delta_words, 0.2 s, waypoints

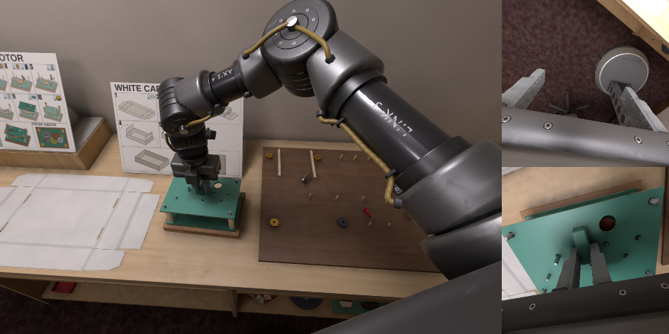R -134 539 398, 0 100 0, 99 0 -12, 16. L -510 340 23, 0 100 0, 96 0 29, 110. Base. Head -17 48. Camera 652, 0 75 67, 100 0 0

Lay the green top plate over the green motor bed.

R right 1 down 1 tipleft 1 open 7 L right 0 B500500500 E496501
